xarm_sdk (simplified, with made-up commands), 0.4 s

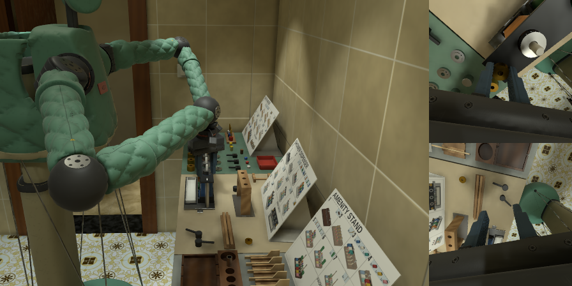R 541 -322 311, 0 0 -100, -90 -43 0, 41. L 552 248 154, 1 0 -100, -84 -54 0, 24. Base. Camera 516 -1446 835, 4 93 -35, 100 -4 1
right.set_servo_cartesian([541.4, -322.3, 311.4, -179.9, -0.1, -64.7])
right.set_gripper_position(316)
left.set_servo_cartesian([551.5, 247.8, 154.1, -179.8, -0.2, -57.5])
left.set_gripper_position(187)
base.move(0.0, 0.0, 0.0)

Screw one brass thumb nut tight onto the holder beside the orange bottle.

right.set_servo_cartesian([540.9, -322.1, 311.7, -179.8, -0.1, -64.7])
left.set_servo_cartesian([550.1, 249.0, 154.2, -179.9, -0.1, -54.6])
left.set_gripper_position(272)
